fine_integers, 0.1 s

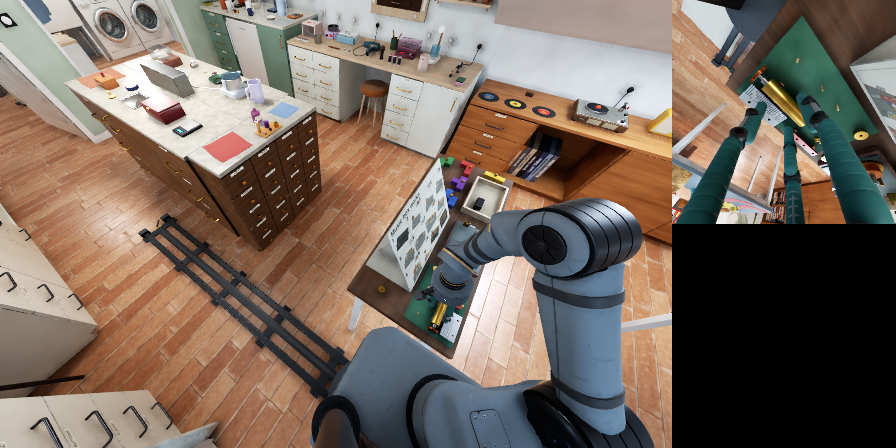R 352 30 66, 1 -26 -97, 0 97 -26, 54. Base. Camera -1 210 825, 47 32 -82, 57 -82 0
35222,2956,6608,-50,31085,-4061,5448,0,0,0

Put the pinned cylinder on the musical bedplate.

35155,2314,4627,-62,31134,-4148,5451,-6,5,3
